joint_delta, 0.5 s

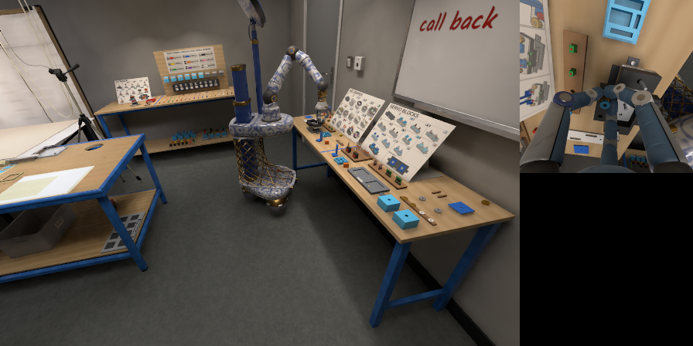R joints -46 33 -54 122 40 44 140, 442 15 799, 1 2 -100, -99 -11 -1, 9, tips 0 -13 145, 10 -2 144, -6 14 144. Torso joints 430. Base. Camera 430 -1674 1392, -25 81 -53, 97 24 -9

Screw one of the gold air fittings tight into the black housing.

R484510482499514511571491t500507497i491507498m503486496 B500500500
